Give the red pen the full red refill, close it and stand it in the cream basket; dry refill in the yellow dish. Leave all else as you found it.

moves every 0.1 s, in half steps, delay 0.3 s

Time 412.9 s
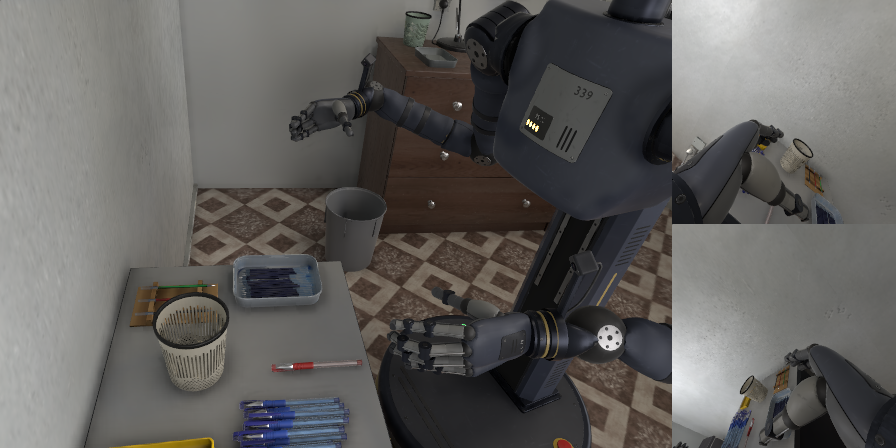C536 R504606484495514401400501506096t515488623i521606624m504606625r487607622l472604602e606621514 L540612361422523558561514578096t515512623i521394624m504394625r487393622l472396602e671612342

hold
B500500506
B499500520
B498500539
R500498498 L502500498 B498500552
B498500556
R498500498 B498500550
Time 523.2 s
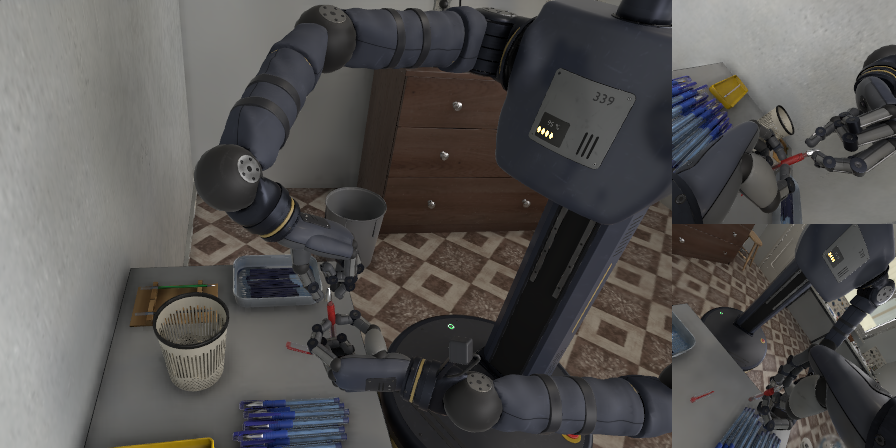C536 R509613369517598487591489539013t515533625i524561626m507561625r490540566l479539559e500547433 L510627369450493586586483548000t518465606i519445608m506456564r490458558l479459552e635626344

R505498495514500521500 L497502504510502512500
R499496494512500514500 L497502504510500514500
R491492494 L495500503510498514500
R486496497
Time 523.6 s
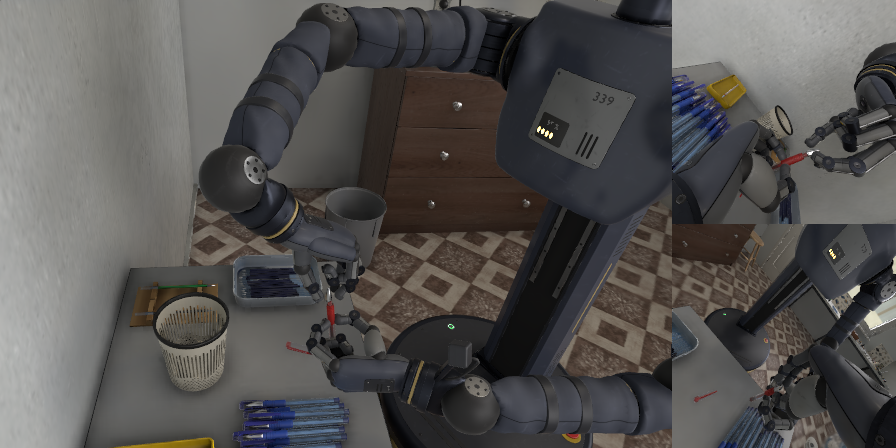C536 R509613368512599491592492539013t515533625i524561626m507561625r490540566l479539560e501547432 L510627369451489587587485547000t518465606i519445608m506456564r490458558l479459552e634626346

R490498498
R504500501
R519498506
R522498510
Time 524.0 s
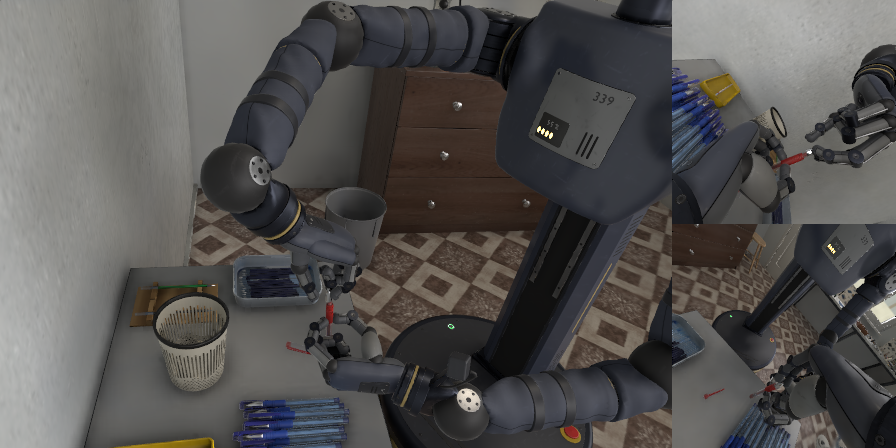C536 R507612368508599494592495538013t515533625i524561626m507561625r490540566l479539560e503545429 L509627369452481585587489547000t518465606i519445608m506456564r490458558l479459552e631629356

R519498510e496484511
R507500503
R496500497
R485500493
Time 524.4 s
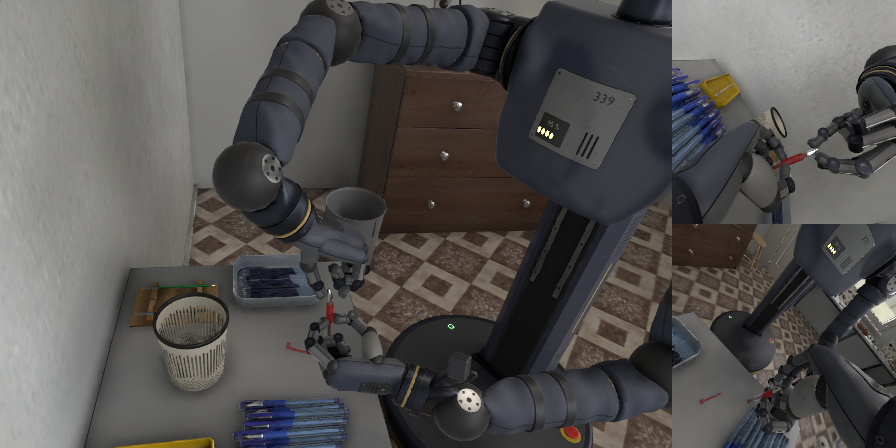C536 R510612369508600494592495538013t515533625i524561626m507561625r490540566l479539560e502544430 L509627369451481585587489547000t518465606i519445608m506456564r490458558l479459552e632629355

R479500492
R483500493
R489502496
R504504501
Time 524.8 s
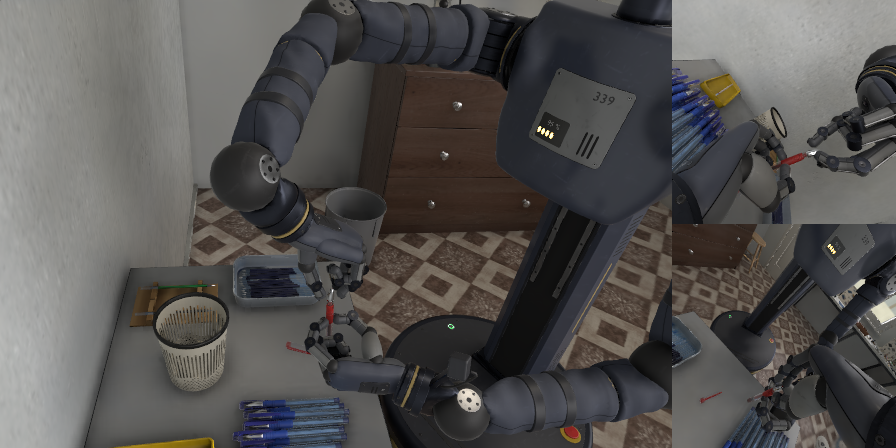C536 R509612368508599494592495538013t515533625i524561626m507561625r490540566l479539560e502543430 L509627369451481585587489547000t518465606i519445608m506456564r490458558l479459552e632629355

R517508505
R517512507
R511512504
R507508503
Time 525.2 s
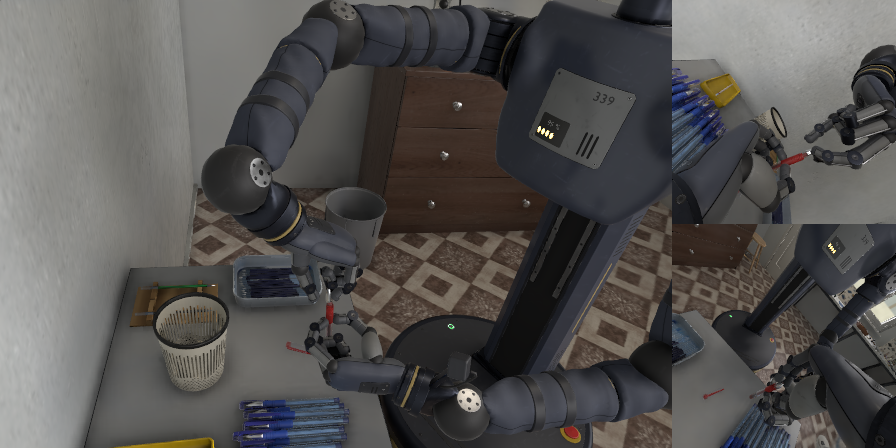C536 R508613368508600494592495538013t515533625i524561626m507561625r490540566l479539560e503545428 L509627369451481585587489547000t518465606i519445608m506456564r490458558l479459552e632629355

R504504501
R494502497
R489500496
R489500496
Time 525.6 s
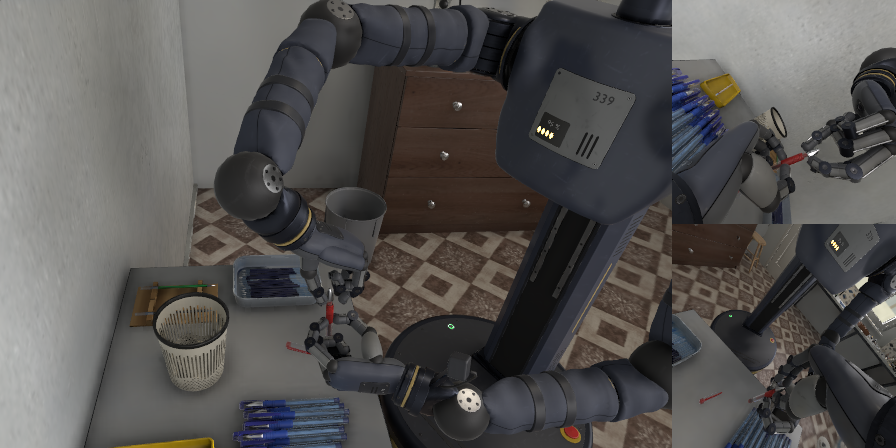C536 R510615369508600494592495538013t515533625i524561626m507561625r490540566l479539560e502545430 L509627369451481585587489547000t518465606i519445608m506456564r490458558l479459552e632629355

R493500497
R500500500
R509500504
hold
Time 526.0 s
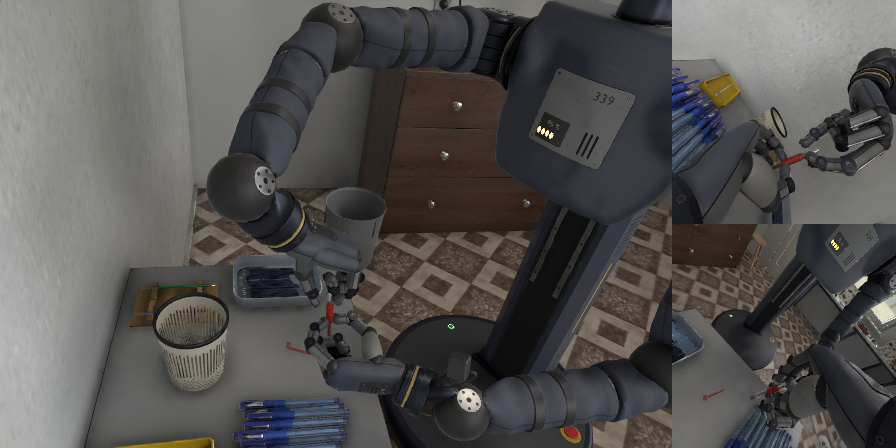C536 R508615368508599494592495538013t515533625i524561626m507561625r490540566l479539560e503546429 L509627369451481585587489547000t518465606i519445608m506456564r490458558l479459552e632629355

hold
R500498500
hold
hold
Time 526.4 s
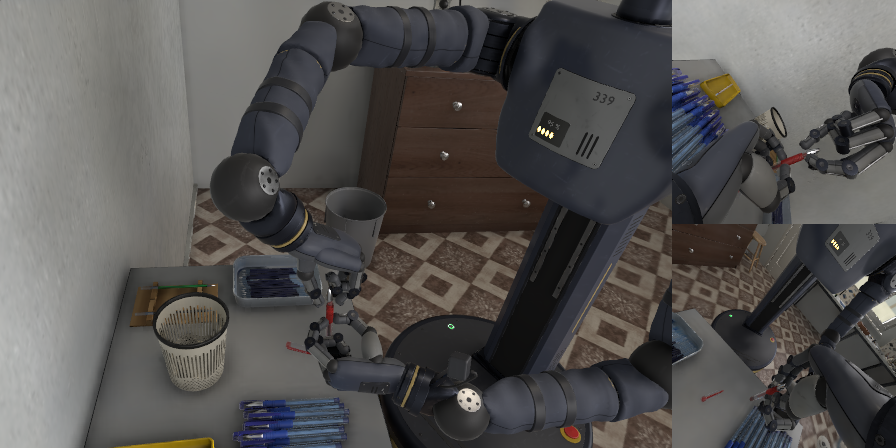C536 R509615368508600494592495538013t515533625i524561626m507561625r490540566l479539560e503545429 L509627369451481585587489547000t518465606i519445608m506456564r490458558l479459552e632629355

hold
R500492500502500502500
R500486500
R496486497502500502500
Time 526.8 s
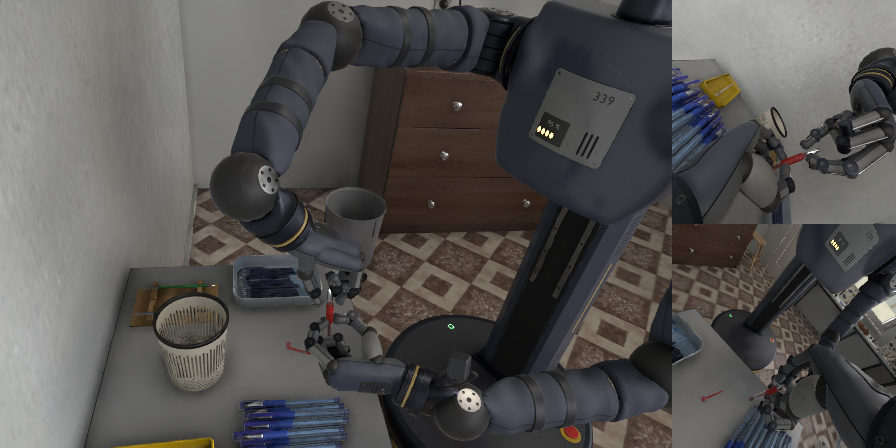C536 R509615368508600494592495538013t515533625i524561626m507561625r490540566l479539560e503545429 L509627369451481585587489547000t518465606i519445608m506456564r490458558l479459552e632629355

R491490496
R487496495
R491498496
R504500503
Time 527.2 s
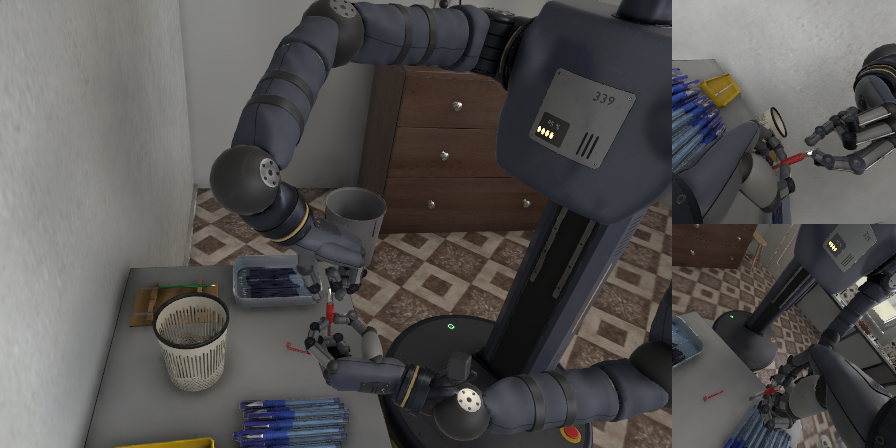C536 R508613368507600495592496538013t515533625i524561626m507561625r490540566l479539560e503544429 L509627369451481585587489547000t518465606i519445608m506456564r490458558l479459552e632629355

R517500509
R522498510
R521498508
R507498503
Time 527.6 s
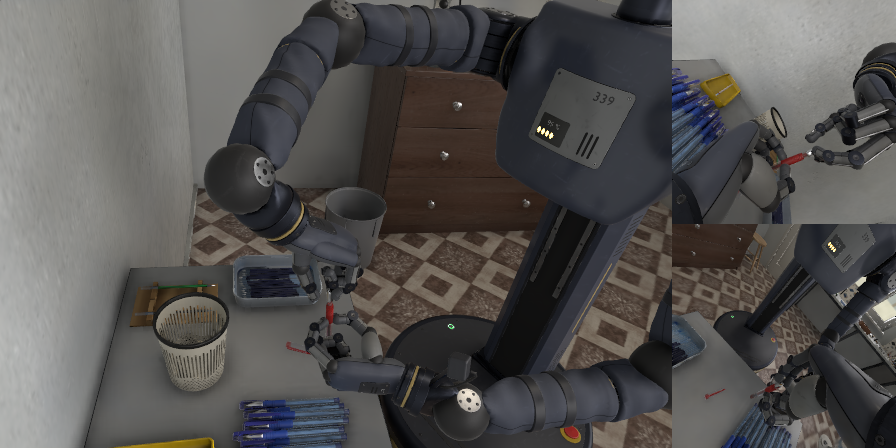C536 R508612368507600495592496538013t515533625i524561626m507561625r490540566l479539560e503544428 L509627369451481585587489547000t518465606i519445608m506456564r490458558l479459552e632629355

R494500497
R485500491
R482502488
R483500491
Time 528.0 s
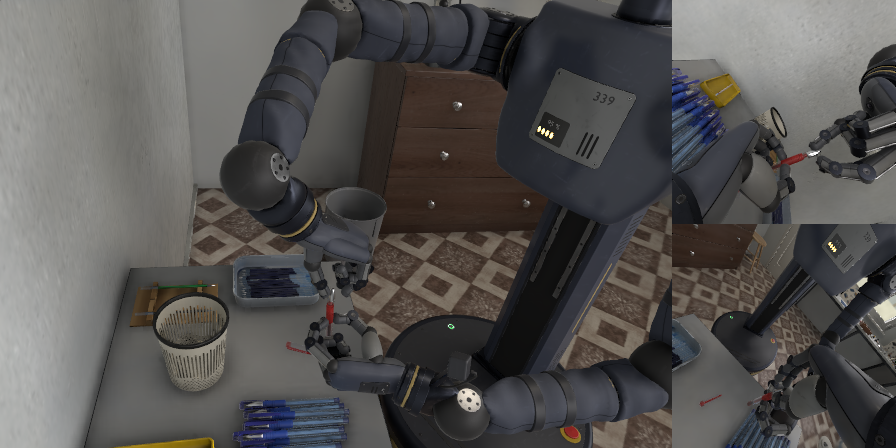C536 R511612369506600495592496538013t515533625i524561626m507561625r490540566l479539560e502543431 L509627369451481585587489547000t518465606i519445608m506456564r490458558l479459552e632629355

R491502496
R504504503
R515508509
R517512507
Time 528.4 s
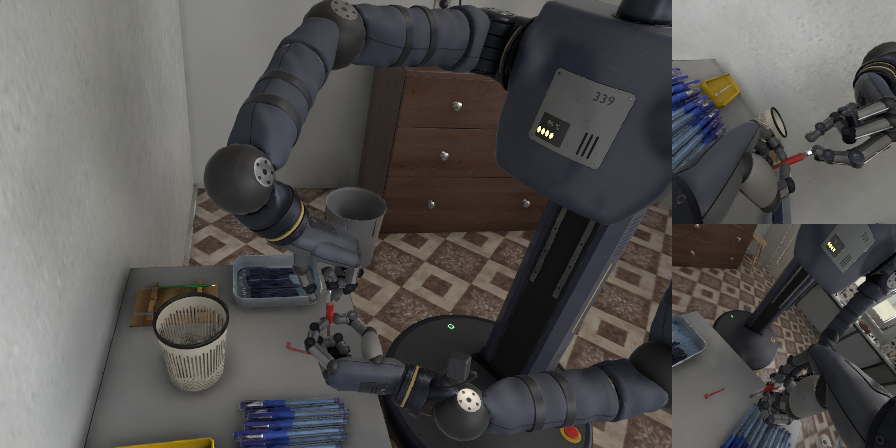C536 R507612367507600495592496538013t515533625i524561626m507561625r490540566l479539560e503544428 L509627369451481585587489547000t518465606i519445608m506456564r490458558l479459552e632629355

R511514504
R506508503
R502502500
R496500497
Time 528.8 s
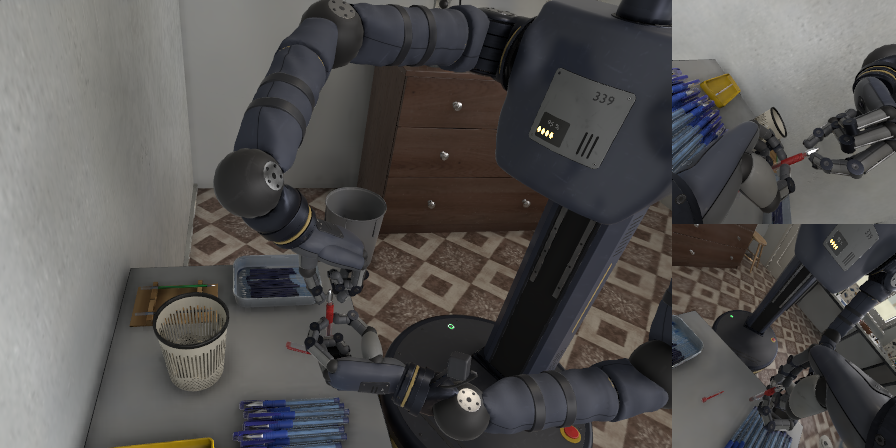C536 R510614368506600495592496538013t515533625i524561626m507561625r490540566l479539560e503544429 L509627369451481585587489547000t518465606i519445608m506456564r490458558l479459552e632629355

R489500496
R487502495
R493500497
R502500500
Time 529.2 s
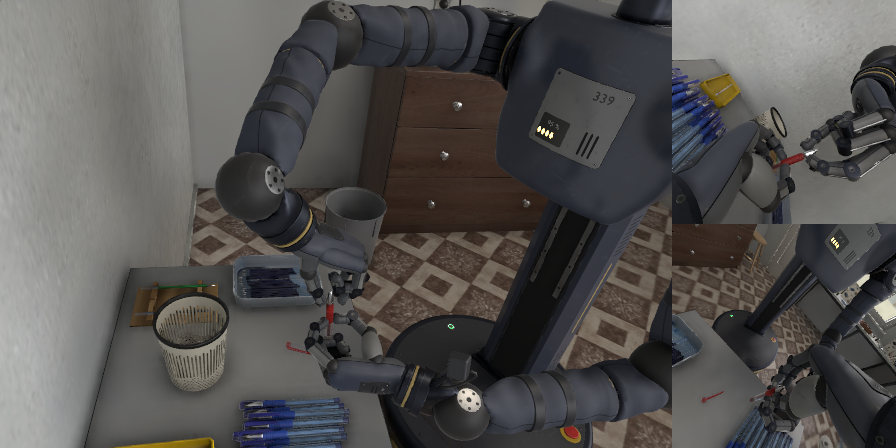C536 R510615368506600495592496538013t515533625i524561626m507561625r490540566l479539560e503545429 L509627369451481585587489547000t518465606i519445608m506456564r490458558l479459552e632629355

R509498504
R507498503
hold
hold
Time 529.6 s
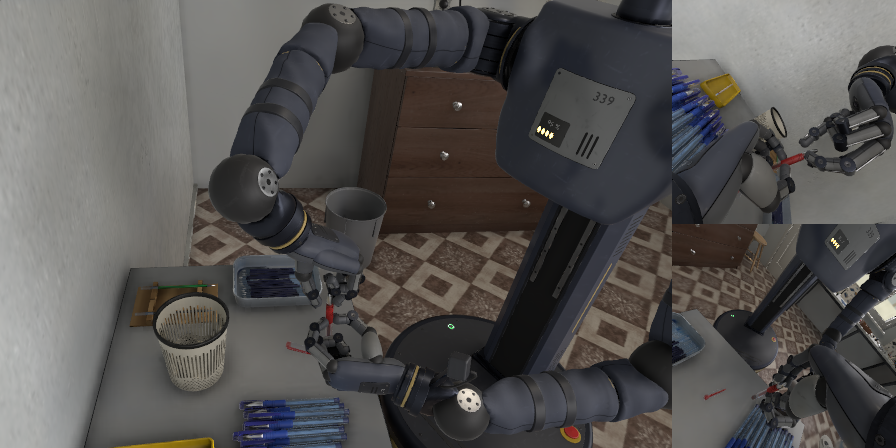C536 R509615368507600495592496538013t515533625i524561626m507561625r490540566l479539560e503546428 L509627369451481585587489547000t518465606i519445608m506456564r490458558l479459552e632629355

R500502502492500499500 L500500498494500499500
R499500504486500497500 L503500496488502498500
R499500506484502497500 L503498494484502497500
R499500504487502495500 L501498494484500497500
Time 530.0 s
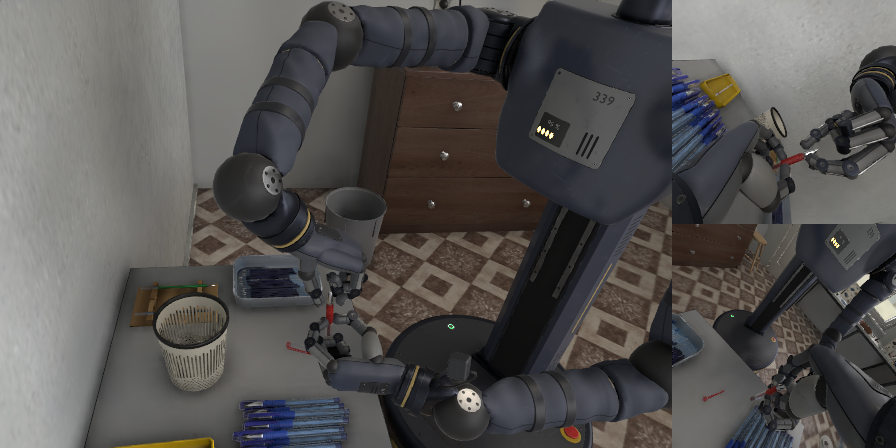C536 R509615368507600495592496538013t515533625i524561626m507561625r490540566l479539560e503545429 L509627369451482585587489547000t518465606i519445608m506456564r490458558l479459552e632629355

R500500502491500496500 L501498496490500498500
hold
hold
Rt500505500i500494500m500496500
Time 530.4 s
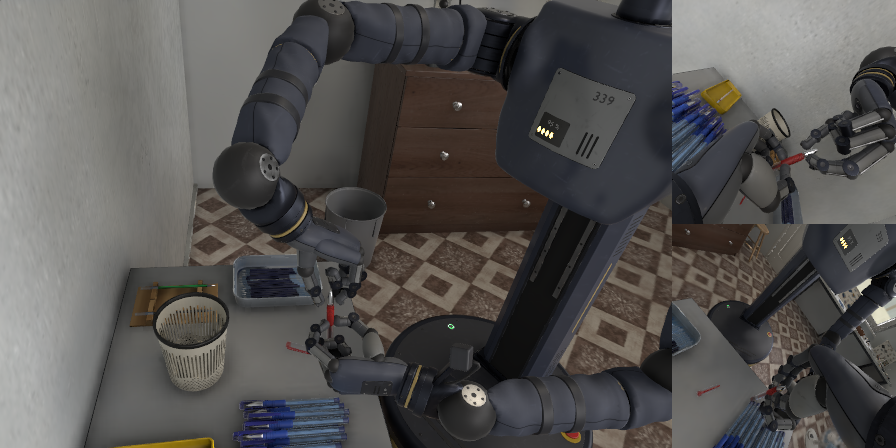C536 R509615369509598484593498538013t515533625i524561626m507561625r490540566l479539560e500545435 L509627368452492587587492548000t518465606i519445608m506456564r490458558l479459552e633628351

Rt500506500m500495500
Rt500506500i500493500m500495500
Rt500506500i500493500m500494500
Rt500502499i499498499m499498499
Rt500505498i499498498m499498498r500500499l500500498
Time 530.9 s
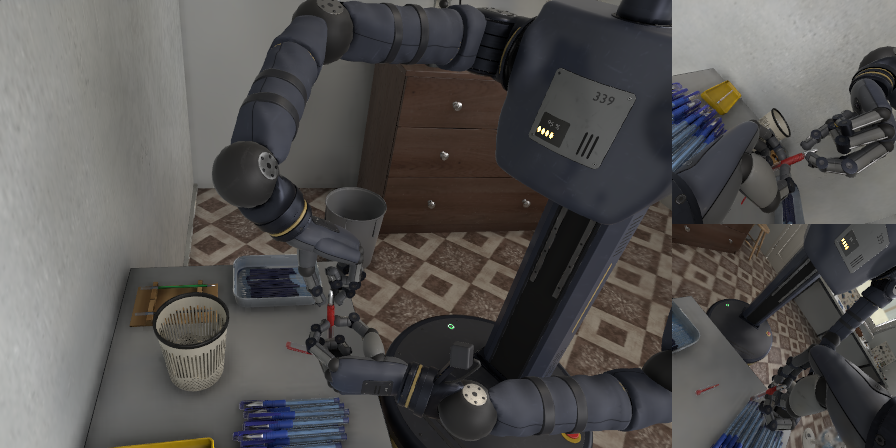C536 R509615368509598483592498538006t515536625i524557626m507558625r490540566l479539560e499545436 L510627368452493587588492548000t518465606i519445608m506456564r490458558l479459552e633628350

R500500500500504500500r500500497
R502502500501526496500t500508498i500497500m500495499l501500497
R502502502502550490500t500506499i500496500r500500497l501501498e484494544
R499502504505576485500
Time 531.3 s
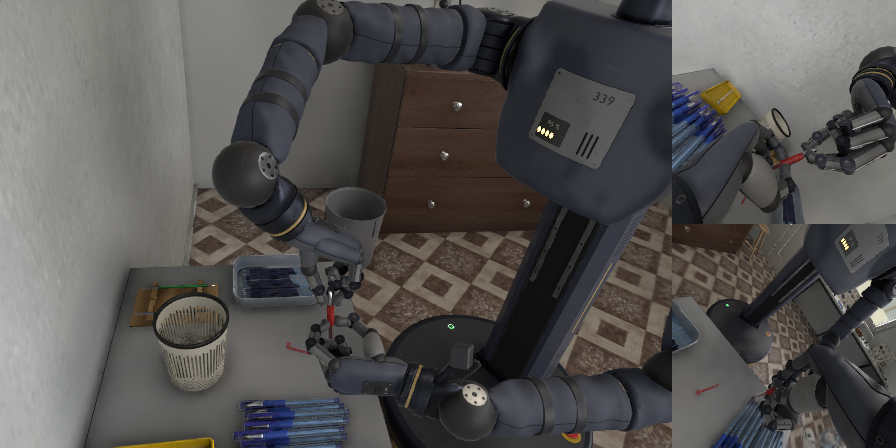C536 R509615369509598483592498538001t515538625i524553625m506556625r490540566l479539559e499545436 L510627368452493587588492548000t518465606i519445608m506456564r490458558l479459552e633628350

R500500502507596483500
R500500502510604481500t500507498m500495498r500501498l500500499
R502500502510606479500t500508497l500500498
R502502502510608479500
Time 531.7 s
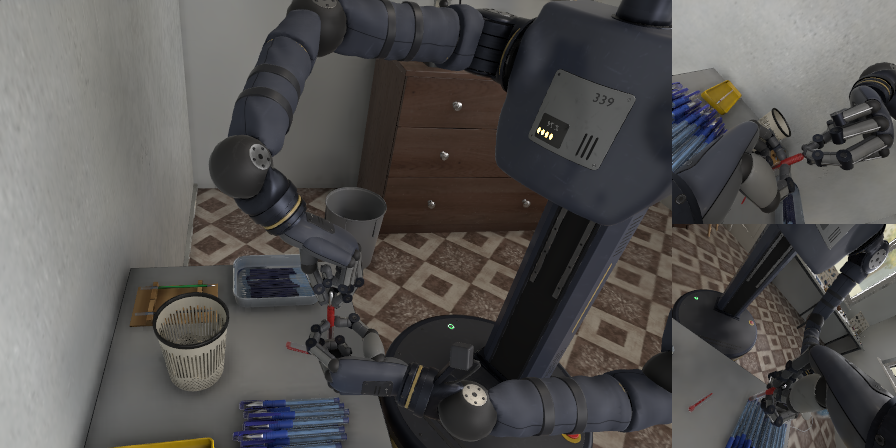C536 R509616369509598482600491504000t515539625i524551626m506556626r490540562l479540556e496544444 L510627368452493587588492548000t518465606i519445608m506456564r490458558l479459552e633628350

R502500500508608481500r499501499l500501499
R504500499508606481500r499501499l500501499
R504500499508602481500 L500498500
R502500500507580485500
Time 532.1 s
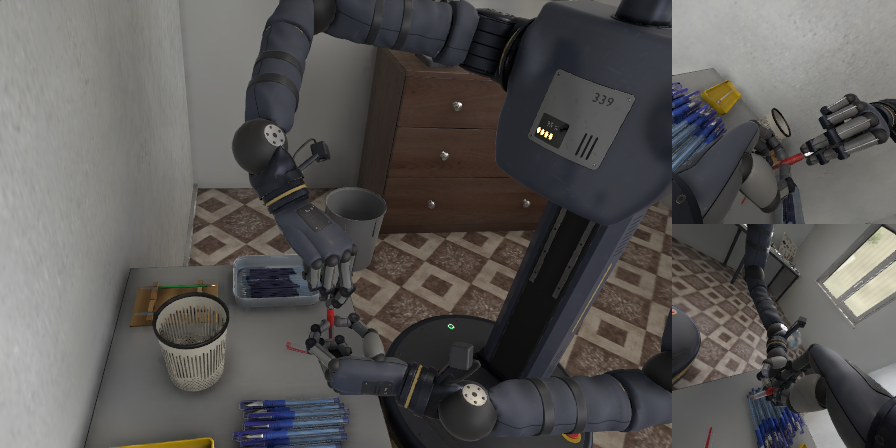C536 R509616369509598483570481431000t515540625i524551626m507556626r490541560l479540555e493540463 L510627368452493587588492548000t518465606i519445608m506456564r490458558l479459552e633628350

R500502502506556491500
R500502500505544493500e518460467
R500502500505542493500
R500502500505548493500e513482476
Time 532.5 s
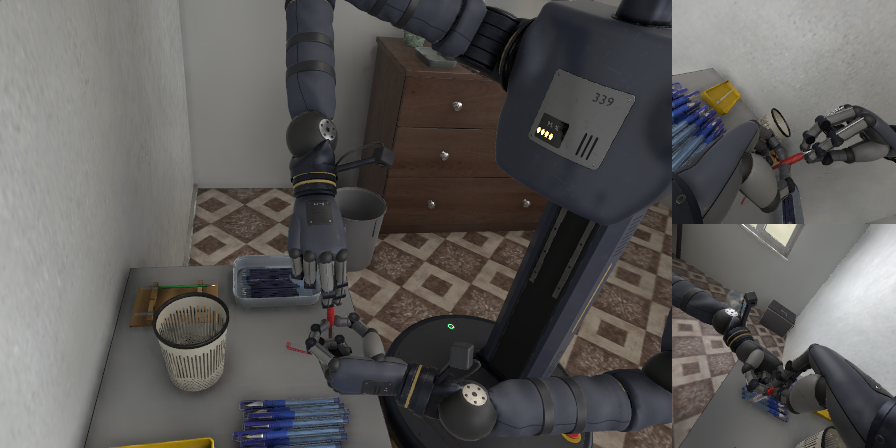C536 R510615369510598481504481402000t515540624i524551626m507556626r490542559l478541554e497523462 L510627368452492587588492548000t518465606i519445608m506456564r490458558l479459552e633628350

R502500498506572489500e509494475
R502500498509594483500e499516473
R502502498512604480500i499499499m499494497e485546473
R502504498512606480500e477574471
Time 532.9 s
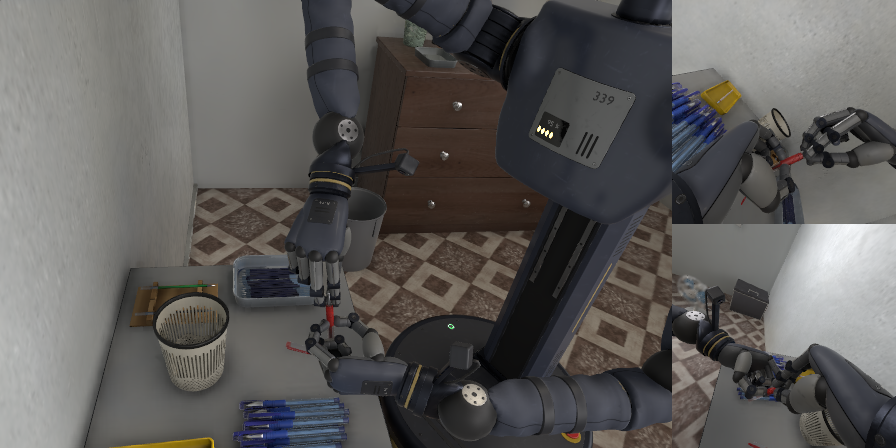C536 R510616369510598481468485406000t515540624i524551626m507556626r490542559l478541554e501516456 L509627368452492587588492548000t518465606i519445608m506456564r490458558l479459552e633628350

R502502500512606480500
R502502498512606480500
R503500494510606481500
R501500494510606481500i499496499m500496498
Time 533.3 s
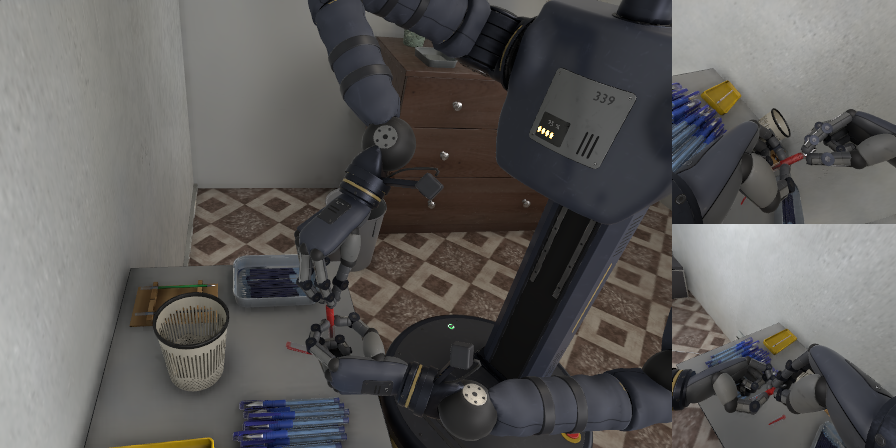C536 R510616369509598481412499453000t515540624i524552625m506555626r490542559l478541554e498525450 L510627368452493587588492548000t518465606i519445608m506456564r490458558l479459552e633628350

R499500496510606481500e512548447
R499500496510600481500
R499502496507580485500
R501500496504556491500
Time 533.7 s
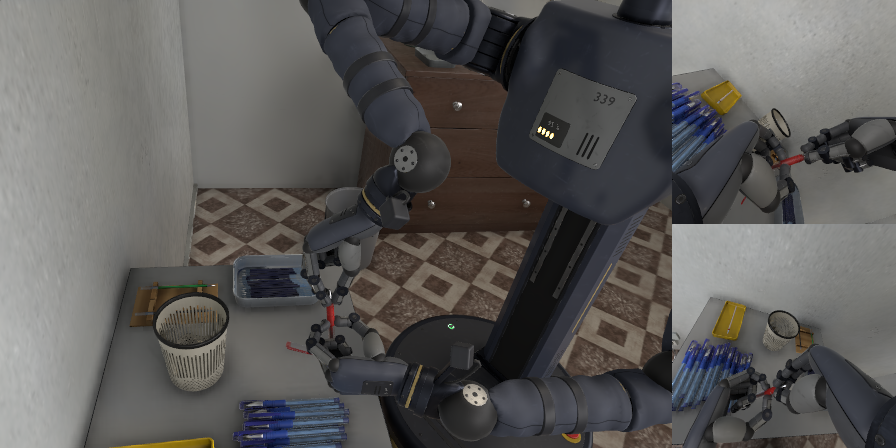C536 R510616369509598482406514530000t515540624i524552625m506555626r490542559l478541554e501532437 L510627368452492587588492548000t518465606i519445608m506456564r490458558l479459552e633628350

R500500498501528494500
R498502498500508498500t501506498i499498499
R498502500t501506499
R500500500r500500501l501499501
